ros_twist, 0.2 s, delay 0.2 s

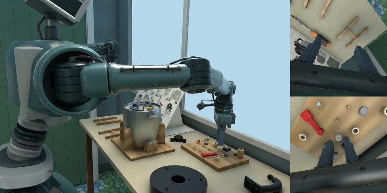R 603 -180 842, 1 2 -100, 58 81 2, 22. L 346 333 986, 0 0 -100, -50 87 0, 72. Base. Camera -63 -829 1207, 45 87 -21, 89 -46 1

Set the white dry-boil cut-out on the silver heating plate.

right_twist: {linear: {x: -0.006, y: 0.004, z: -0.041}, angular: {x: -0.04, y: -0.01, z: 0.05}}
right_gripper: {position: 0.022}
left_twist: {linear: {x: 0.000, y: 0.000, z: 0.000}, angular: {x: 0.00, y: 0.00, z: 0.00}}
left_gripper: {position: 0.072}
cmd_vel: {linear: {x: 0.000, y: 0.000}, angular: {z: 0.00}}
